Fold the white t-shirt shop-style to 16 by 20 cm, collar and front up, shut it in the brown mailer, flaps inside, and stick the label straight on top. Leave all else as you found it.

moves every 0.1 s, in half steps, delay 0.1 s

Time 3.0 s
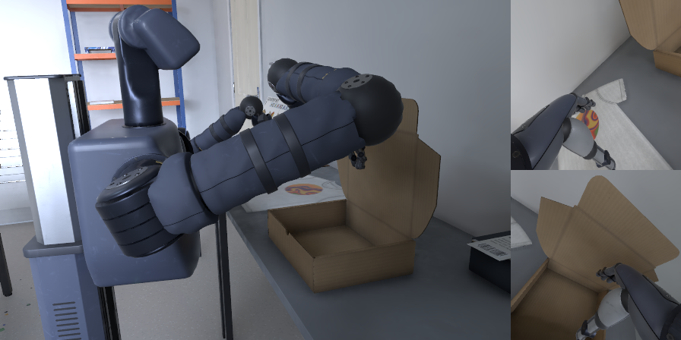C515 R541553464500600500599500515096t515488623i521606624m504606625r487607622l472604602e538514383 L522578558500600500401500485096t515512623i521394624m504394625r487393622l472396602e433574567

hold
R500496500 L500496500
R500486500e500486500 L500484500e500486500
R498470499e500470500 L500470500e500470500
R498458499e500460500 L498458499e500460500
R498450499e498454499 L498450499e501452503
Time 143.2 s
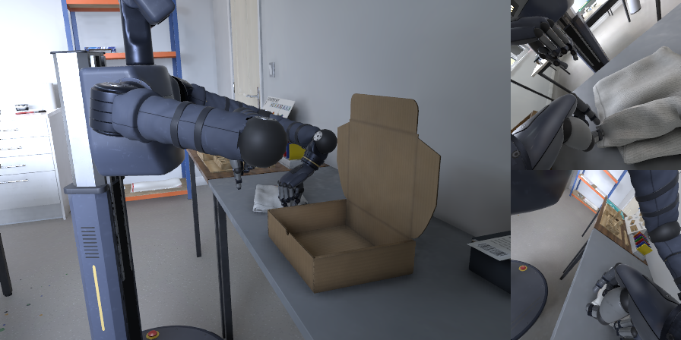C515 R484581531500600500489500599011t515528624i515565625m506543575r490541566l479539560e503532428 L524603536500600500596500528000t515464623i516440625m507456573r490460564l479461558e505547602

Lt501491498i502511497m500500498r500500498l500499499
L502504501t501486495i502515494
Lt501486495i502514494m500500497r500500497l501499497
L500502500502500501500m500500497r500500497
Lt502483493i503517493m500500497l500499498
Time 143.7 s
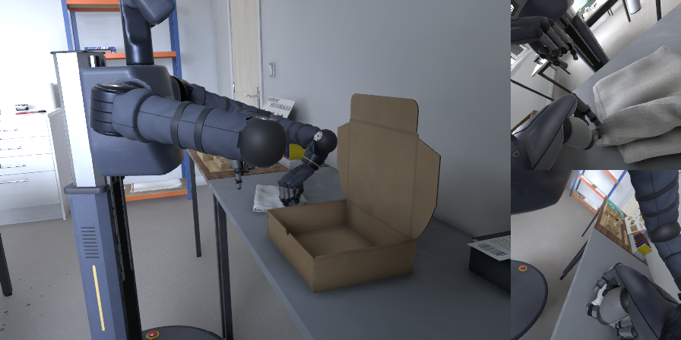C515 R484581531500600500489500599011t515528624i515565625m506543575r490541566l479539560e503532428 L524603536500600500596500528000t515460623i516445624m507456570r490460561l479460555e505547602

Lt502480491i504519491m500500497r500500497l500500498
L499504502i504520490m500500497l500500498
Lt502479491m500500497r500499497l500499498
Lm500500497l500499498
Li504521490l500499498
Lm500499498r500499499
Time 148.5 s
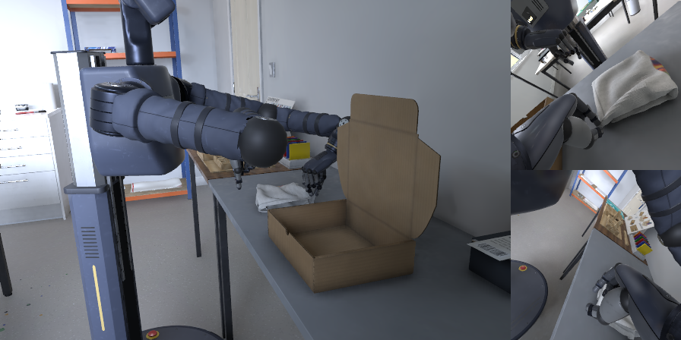C515 R485581531500600500489500599011t515528624i515565625m506543575r490541566l479539560e503532428 L543595542499600500596501529000t516459623i517446624m507455563r489457556l478458551e510542595

L512514503
L511514505
L510516504
L510516504e503498492
L508514503
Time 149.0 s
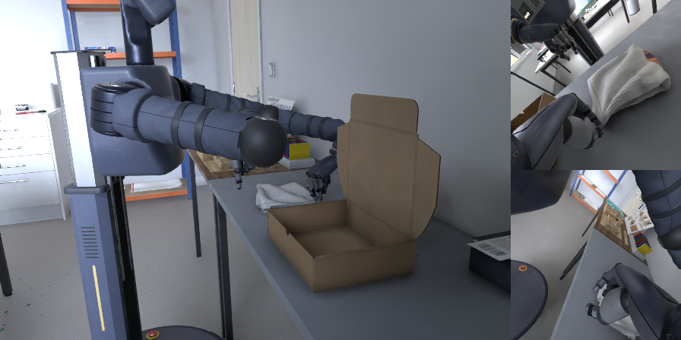C515 R485581531500600500489500599011t515528624i515565625m506543575r490541566l479539560e503532428 L546600543499600500596501529000t516459623i517446624m507455563r489457556l478458551e510542592

L506508502
L503506499
hold
hold
hold
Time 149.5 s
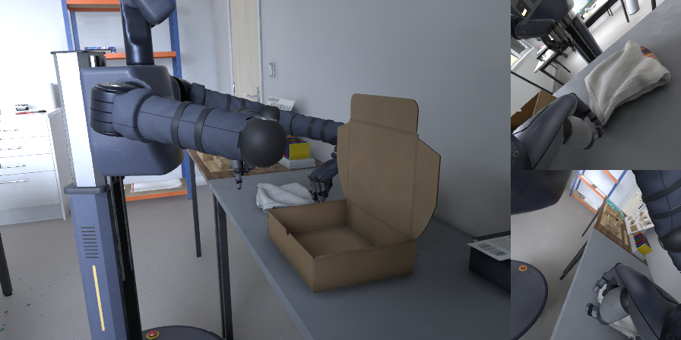C515 R485581531500600500489500599011t515528624i515565625m506543575r490541566l479539560e503532428 L547602543500600500596500529000t516459623i517446624m507455563r489457556l478458551e510542591

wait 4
R504500500500506500500
R509502501500514500500i500501500
R511504502500520500500
R513504501500524500500
R515504502500526500500
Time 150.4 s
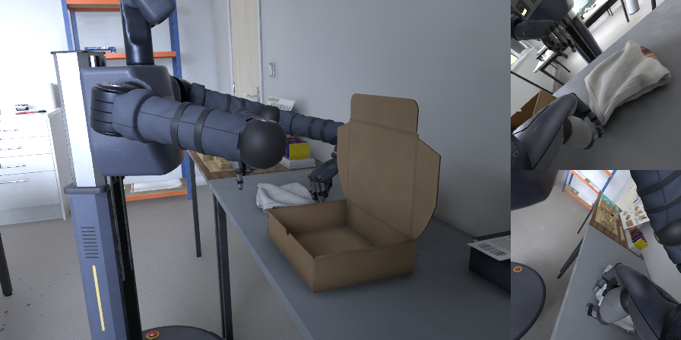C515 R487582531500600500500500600012t515528624i515566625m506543575r490541566l479539560e502534428 L547602543500600500596500529000t516459623i517446624m507455563r489457556l478458551e510542591

R517504504500526500500t500499500
R516504505500526500500
R515506502501526498500
R515506502501526498500i500501500
R515504502500526500500
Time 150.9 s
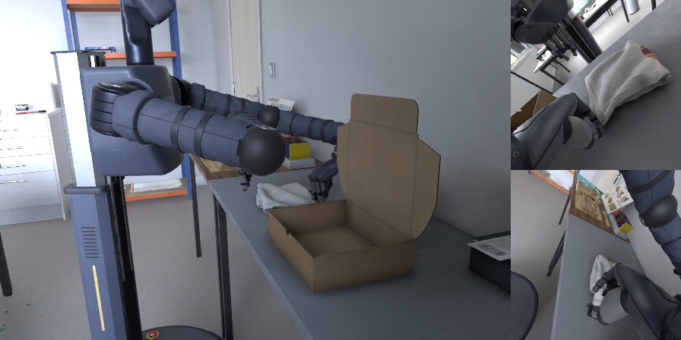C515 R491583532500600500526500597012t515527624i515566625m506543575r490541566l479539560e502538429 L547602543500600500596500529000t516459623i517446624m507455563r489457556l478458551e510542591

R517504504500526500500 Lt502479491
R517504504500526500500t500499500
R515506502498526499500
R515506502498526499500
R516506505500526500500
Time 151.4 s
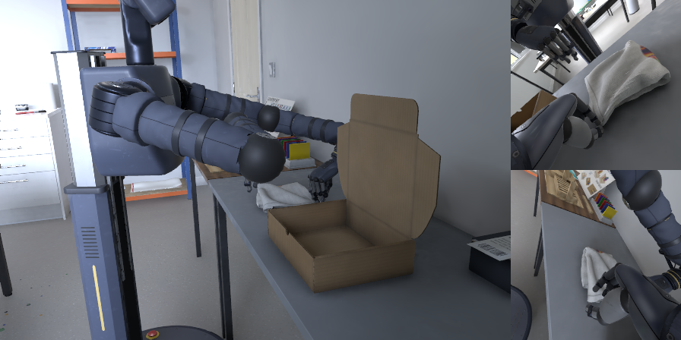C515 R496585532500600500549500587014t514526624i515566625m506543575r490541566l479539560e502542432 L547602543500600500596500529000t516459623i517445624m507455563r489457556l478458551e510542591

R517506504500526500500
R515508502500526500500e502508515
R513508501501526498500
R513508501499526497500
R515508502498526499500
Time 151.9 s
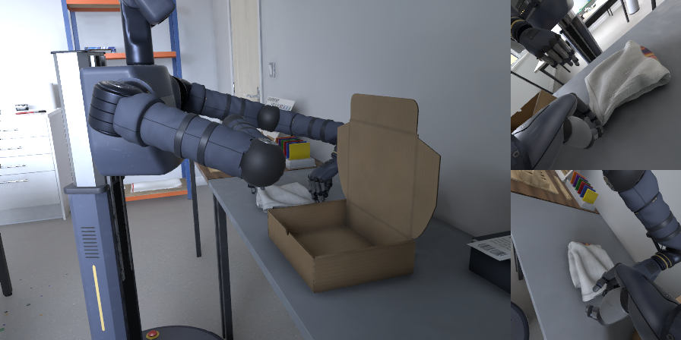C515 R500587533500600501569500572014t514526624i515566625m506543575r490541566l479539560e502545437 L547602543500600500596500529000t516459623i517445624m507455563r489457556l478458551e510542591

R514508504500526500500
R515508502500526500500
R515508502500526500500
R515508502500526500500
R515508502500526500500e502506523
